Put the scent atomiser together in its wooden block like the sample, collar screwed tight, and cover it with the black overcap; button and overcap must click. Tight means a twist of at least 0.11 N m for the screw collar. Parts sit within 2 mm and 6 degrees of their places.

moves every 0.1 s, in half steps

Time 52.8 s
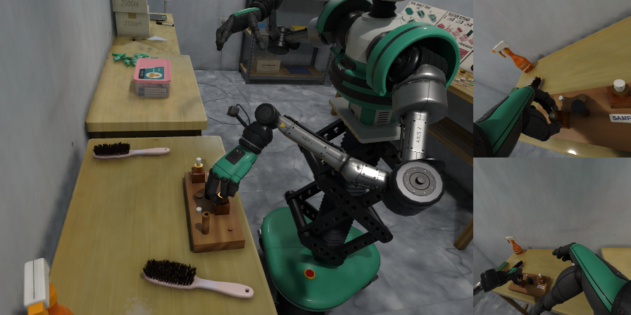C534 R508562489508562422401493484096t515488623i521606624m504606625r487607622l472604602e552585596 L503633409500600502576499564019t515470624i524437625m506436626r490460566l479461559e594595377

Lt500497499i499500500m500503499
Lt501493498i499502499m500506498r500500497l500500498
Ll501500497
L500500500499514499500t501493498i500503499m500506498r500500497
L501500499500540497500t500492498i500504499m500507498r500500497l501499497
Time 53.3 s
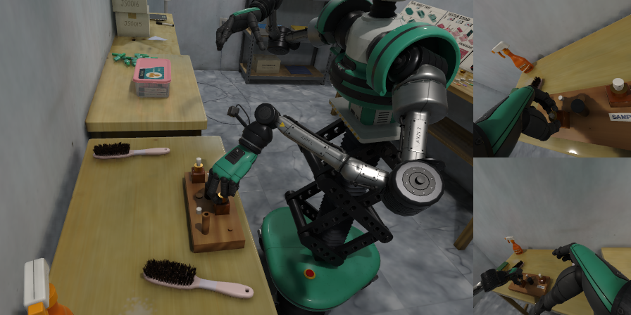C534 R508562489508562422401493484096t515488623i521606624m504606625r487607622l472604602e552585596 L503633409500600501579499562016t515468624i523438625m506436625r490460563l479461557e594594377

L500500497501570499500r500500497
L501500499501594501500t499491498r500500497l500500498
L501500501501604501500t499489497i499504499r500500497l500500498
L501500501501600501500t500488496m499507497l500500498e523426469
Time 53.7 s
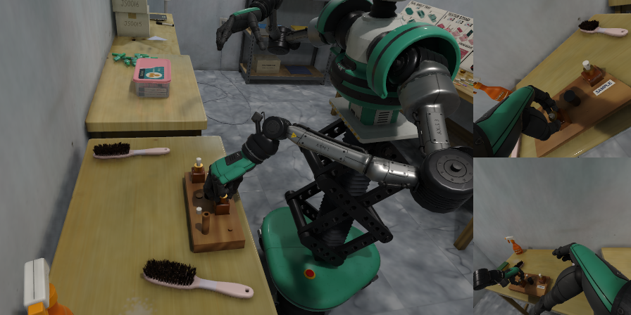C534 R508562489508562422402493484096t515488623i521606624m504606625r487607622l472604602e552585596 L503633409501600500600499506015t516468624i524438625m507437626r490460559l479461554e602581368

L500500500503594500500t500488496i499505499r500499498l500499498
L499500499503590500500
L497500497503590500500r500499499l500499499
L499500499501596501500
